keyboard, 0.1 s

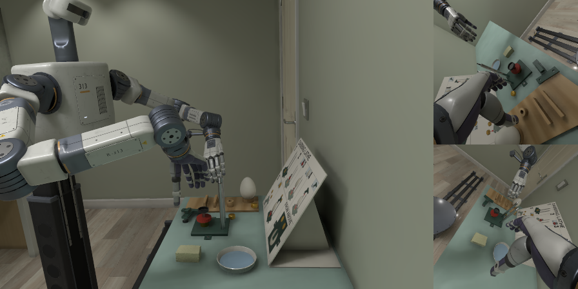R -101 309 772, 0 100 0, 27 0 96, 96, tips 15 -12 123, 21 106 124, 4 106 125, -13 107 122, -28 104 102. L -28 399 1148, 22 97 -5, 18 1 98, 77, tips 15 -1 124, 21 -93 125, 4 -93 126, -12 -94 121, -28 -94 107. Base. Camera 1340, -2 24 97, 100 6 0

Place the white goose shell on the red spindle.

L> d21 r2 w7 j1 x1
